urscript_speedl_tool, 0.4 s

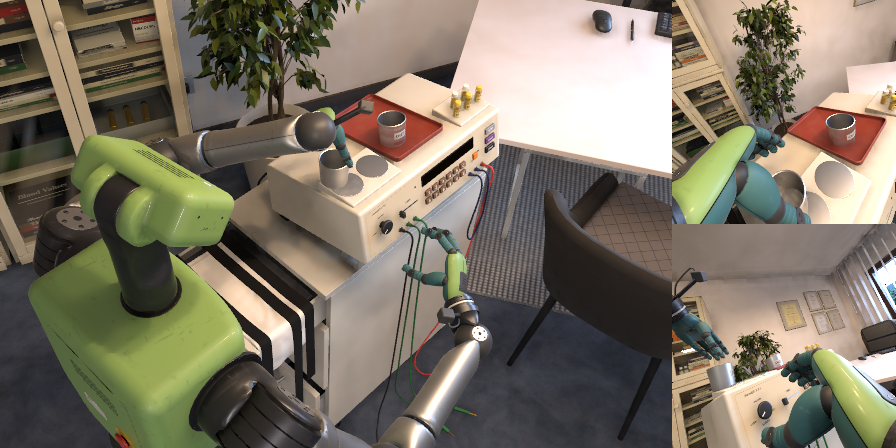R 190 1169 986, -70 20 69, 47 -59 65, 70, tips 15 4 125, 21 89 126, 4 89 125, -12 90 122, -28 92 108. L 27 1040 1170, 35 91 23, 31 11 -94, 91, tips 15 6 124, 21 -100 125, 4 -100 126, -13 -100 122, -28 -100 105. Camera 2125, 1 74 67, 100 -2 0

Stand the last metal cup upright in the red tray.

speedl(in_tool([0.000, 0.000, 0.000, 0.00, 0.00, 0.00]), a=5) # right
rq_move(69) # right
set_thumb([0.000, 0.000, 0.000]) # right
set_index([0.000, 0.000, 0.000]) # right
set_middle([0.000, 0.000, 0.000]) # right
set_ring([0.000, 0.000, 0.000]) # right
set_little([0.000, 0.000, 0.000]) # right
speedl(in_tool([-0.062, 0.005, 0.081, 0.00, 0.00, 0.00]), a=5) # left
rq_move(78) # left
set_thumb([0.000, -0.032, 0.000]) # left
set_index([0.000, 0.032, 0.000]) # left
set_middle([0.000, 0.032, 0.000]) # left
set_ring([0.000, 0.032, 0.000]) # left
set_little([0.002, 0.026, 0.011]) # left
